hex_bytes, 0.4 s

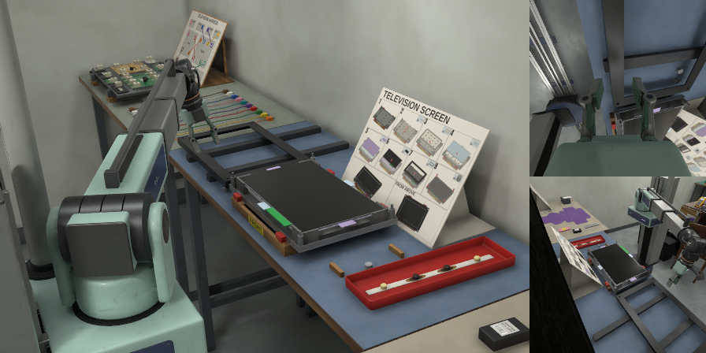R -215 715 1893, 23 97 10, 88 -25 41, 48. Base. Camera 1632, -3 40 92, 100 6 0

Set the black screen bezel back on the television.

AB68539019F580481580D800800800
